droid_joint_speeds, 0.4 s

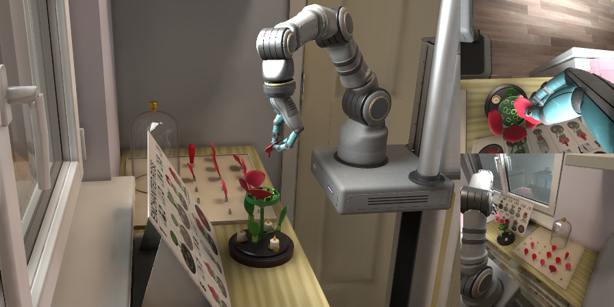R joints -19 29 38 71 -10 87 -79, 367 302 270, 32 -39 -86, -61 62 -50, 0, tips 13 35 104, 18 44 105, 3 44 105. Torso joints 587. Base. Camera 626 1455 711, -13 -92 -37, -99 13 1

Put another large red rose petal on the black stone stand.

[-0.01, 0.11, 0.00, 0.37, -0.07, -0.42, -0.14, 0.99, 0.000, 0.000, 0.000, 0.000, 0.000, 0.000, 0.000, 0.000, 0.000, 0.000, 0.000, 0.000, 0.000]
